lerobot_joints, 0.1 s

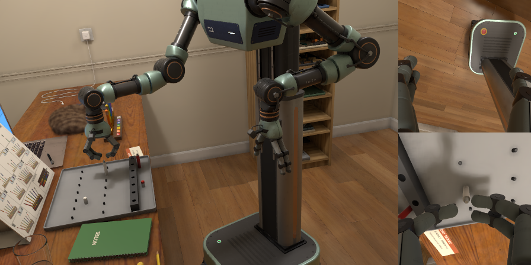R joints 32 -11 58 -9 -91 33, 576 -144 826, 0 -1 -100, 89 -46 0, 16, tips 0 -17 130, 12 16 131, -12 16 131. L joints -57 14 141 8 -83 101, 130 261 840, 0 0 -100, 0 -100 0, 126, tips 0 75 145, 12 -74 147, -12 -74 147. Torso joints 788. Base. Camera 794 1124 1429, -40 -82 -40, -88 47 -9
{"right_j1.pos": 31.9, "right_j2.pos": -10.6, "right_j3.pos": 58.4, "right_j4.pos": -9.3, "right_j5.pos": -90.9, "right_j6.pos": 32.7, "right_grip.pos": 13, "right_thumb_x.pos": 0.0, "right_thumb_y.pos": -17.2, "right_thumb_z.pos": 129.6, "right_index_x.pos": 11.5, "right_index_y.pos": 16.5, "right_index_z.pos": 130.8, "right_middle_x.pos": -11.5, "right_middle_y.pos": 15.9, "right_middle_z.pos": 130.8, "left_j1.pos": -57.1, "left_j2.pos": 13.9, "left_j3.pos": 140.7, "left_j4.pos": 7.7, "left_j5.pos": -82.9, "left_j6.pos": 100.8, "left_grip.pos": 100, "left_thumb_x.pos": 0.0, "left_thumb_y.pos": 75.1, "left_thumb_z.pos": 145.5, "left_index_x.pos": 11.5, "left_index_y.pos": -74.1, "left_index_z.pos": 146.5, "left_middle_x.pos": -11.5, "left_middle_y.pos": -74.0, "left_middle_z.pos": 146.5, "t1.pos": 788.2, "forward.pos": 0.0, "left.pos": 0.0, "turn_left.pos": 0.0}

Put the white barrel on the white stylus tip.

{"right_j1.pos": 32.5, "right_j2.pos": -10.2, "right_j3.pos": 53.3, "right_j4.pos": -8.8, "right_j5.pos": -86.4, "right_j6.pos": 33.2, "right_grip.pos": 13, "right_thumb_x.pos": 0.0, "right_thumb_y.pos": -17.8, "right_thumb_z.pos": 129.8, "right_index_x.pos": 11.5, "right_index_y.pos": 16.5, "right_index_z.pos": 131.0, "right_middle_x.pos": -11.5, "right_middle_y.pos": 15.8, "right_middle_z.pos": 130.9, "left_j1.pos": -57.0, "left_j2.pos": 14.0, "left_j3.pos": 140.7, "left_j4.pos": 7.7, "left_j5.pos": -82.9, "left_j6.pos": 100.8, "left_grip.pos": 100, "left_thumb_x.pos": 0.0, "left_thumb_y.pos": 75.1, "left_thumb_z.pos": 145.5, "left_index_x.pos": 11.5, "left_index_y.pos": -74.1, "left_index_z.pos": 146.5, "left_middle_x.pos": -11.5, "left_middle_y.pos": -74.1, "left_middle_z.pos": 146.5, "t1.pos": 788.2, "forward.pos": 0.1, "left.pos": 0.0, "turn_left.pos": 0.0}
